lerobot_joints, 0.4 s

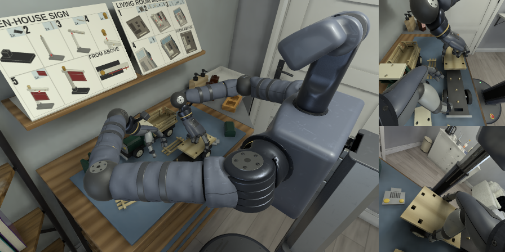R joints 71 20 -86 80 104 -103 -119, 436 -77 99, 0 0 -100, -100 -2 0, 96, tips 15 -7 124, 24 105 125, 7 103 125, -10 43 56, -22 42 51. L joints 76 37 -87 80 119 -72 -24, 488 108 152, -56 -3 -83, -32 93 18, 69, tips 15 -5 124, 24 -89 126, 6 -89 126, -10 -40 66, -22 -39 60. Torso joints 797. Base. Camera -21 541 820, 49 -60 -63, -75 -66 5
{"right_j1.pos": 70.5, "right_j2.pos": 19.8, "right_j3.pos": -86.2, "right_j4.pos": 79.5, "right_j5.pos": 104.3, "right_j6.pos": -102.9, "right_j7.pos": -119.4, "right_grip.pos": 100, "right_thumb_x.pos": 15.3, "right_thumb_y.pos": -6.9, "right_thumb_z.pos": 124.1, "right_index_x.pos": 23.5, "right_index_y.pos": 104.7, "right_index_z.pos": 124.5, "right_middle_x.pos": 6.6, "right_middle_y.pos": 103.2, "right_middle_z.pos": 125.4, "right_ring_x.pos": -10.0, "right_ring_y.pos": 43.0, "right_ring_z.pos": 55.8, "right_little_x.pos": -21.9, "right_little_y.pos": 41.9, "right_little_z.pos": 51.2, "left_j1.pos": 75.8, "left_j2.pos": 37.5, "left_j3.pos": -87.4, "left_j4.pos": 79.7, "left_j5.pos": 119.3, "left_j6.pos": -71.6, "left_j7.pos": -24.2, "left_grip.pos": 72, "left_thumb_x.pos": 15.5, "left_thumb_y.pos": -4.8, "left_thumb_z.pos": 124.4, "left_index_x.pos": 23.7, "left_index_y.pos": -88.6, "left_index_z.pos": 125.5, "left_middle_x.pos": 6.0, "left_middle_y.pos": -88.6, "left_middle_z.pos": 125.5, "left_ring_x.pos": -9.8, "left_ring_y.pos": -39.8, "left_ring_z.pos": 66.0, "left_little_x.pos": -21.5, "left_little_y.pos": -39.3, "left_little_z.pos": 59.6, "t1.pos": 797.4, "forward.pos": 0.0, "left.pos": 0.0, "turn_left.pos": 0.0}

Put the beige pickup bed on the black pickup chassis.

{"right_j1.pos": 70.0, "right_j2.pos": 19.8, "right_j3.pos": -86.5, "right_j4.pos": 79.5, "right_j5.pos": 103.4, "right_j6.pos": -102.1, "right_j7.pos": -119.7, "right_grip.pos": 84, "right_thumb_x.pos": 15.3, "right_thumb_y.pos": 33.1, "right_thumb_z.pos": 124.1, "right_index_x.pos": 22.7, "right_index_y.pos": 84.2, "right_index_z.pos": 129.2, "right_middle_x.pos": 6.4, "right_middle_y.pos": 81.6, "right_middle_z.pos": 125.4, "right_ring_x.pos": -10.2, "right_ring_y.pos": 43.3, "right_ring_z.pos": 55.7, "right_little_x.pos": -21.5, "right_little_y.pos": 41.9, "right_little_z.pos": 51.2, "left_j1.pos": 75.8, "left_j2.pos": 37.5, "left_j3.pos": -87.4, "left_j4.pos": 79.7, "left_j5.pos": 119.3, "left_j6.pos": -71.6, "left_j7.pos": -24.2, "left_grip.pos": 71, "left_thumb_x.pos": 15.5, "left_thumb_y.pos": -4.2, "left_thumb_z.pos": 124.5, "left_index_x.pos": 24.2, "left_index_y.pos": -88.3, "left_index_z.pos": 125.5, "left_middle_x.pos": 6.0, "left_middle_y.pos": -89.1, "left_middle_z.pos": 125.5, "left_ring_x.pos": -9.8, "left_ring_y.pos": -40.6, "left_ring_z.pos": 66.2, "left_little_x.pos": -20.9, "left_little_y.pos": -39.5, "left_little_z.pos": 59.1, "t1.pos": 797.4, "forward.pos": 0.1, "left.pos": 0.0, "turn_left.pos": 0.0}
